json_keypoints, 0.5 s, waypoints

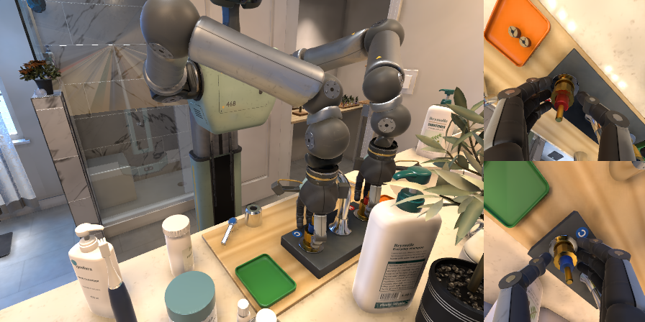R 559 -94 80, -7 5 -100, -81 57 9, 41, tips 0 -30 145, 23 28 147, 0 28 147, -23 28 146. L 561 109 81, -6 7 -100, 63 -77 -9, 41, tips 0 30 145, 23 -28 146, 0 -29 147, -23 -27 146. Base. Camera 863 -468 467, -77 48 -41, 53 85 -1
{"right": {"points": [567.2, -100.6, 199.4, 583.9, -111.5, 77.2, 534.5, -76.6, 82.5], "thumb": [0.0, -30.1, 144.8], "index": [23.0, 28.0, 146.6], "middle": [0.0, 28.4, 146.7], "ring": [-23.0, 27.7, 146.3]}, "left": {"points": [568.8, 100.7, 200.7, 580.4, 85.2, 78.4, 541.7, 132.0, 84.0], "thumb": [0.0, 30.0, 145.1], "index": [23.0, -27.5, 146.4], "middle": [0.0, -28.7, 146.7], "ring": [-23.0, -27.4, 146.3]}, "base": [0.0, 0.0, 0.000]}

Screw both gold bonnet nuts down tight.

{"right": {"points": [567.9, -87.8, 199.7, 586.3, -78.2, 77.7, 532.5, -105.7, 82.5], "thumb": [0.0, -31.0, 144.7], "index": [23.0, 28.4, 146.9], "middle": [0.0, 28.8, 146.8], "ring": [-23.0, 27.8, 146.3]}, "left": {"points": [571.7, 112.1, 200.1, 590.6, 116.8, 77.9, 531.5, 104.5, 83.3], "thumb": [0.0, 29.8, 145.2], "index": [23.0, -27.0, 145.9], "middle": [0.0, -28.9, 146.8], "ring": [-23.0, -28.1, 146.3]}, "base": [0.1, -0.1, 0.000]}
